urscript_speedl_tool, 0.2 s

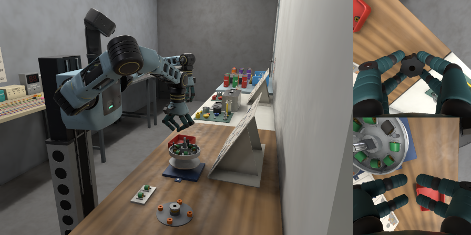R 6 380 1026, 1 100 1, -83 0 56, 11, tips 19 -14 109, 19 14 109, -19 14 109, -19 -14 109. L 57 334 1420, 0 100 0, -34 0 94, 19, tips 18 15 129, 19 -20 131, -19 -15 129, -19 20 131. Base. Camera 517, 0 30 96, 100 0 0

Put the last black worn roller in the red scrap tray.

speedl(in_tool([0.181, -0.116, 0.005, 0.02, -0.02, 2.00]), a=5) # right
rq_move(229) # right
set_thumb([0.000, 0.000, 0.000]) # right
set_index([0.000, 0.000, 0.000]) # right
set_middle([0.000, 0.000, 0.000]) # right
set_ring([0.000, 0.000, 0.000]) # right
speedl(in_tool([0.000, 0.000, 0.000, 0.00, 0.00, 0.00]), a=5) # left
rq_move(247) # left
set_thumb([0.000, 0.000, 0.000]) # left
set_index([0.000, 0.000, 0.000]) # left
set_middle([0.000, 0.000, 0.000]) # left
set_ring([0.000, 0.000, 0.000]) # left
set_base([0.000, 0.000, 0.00])
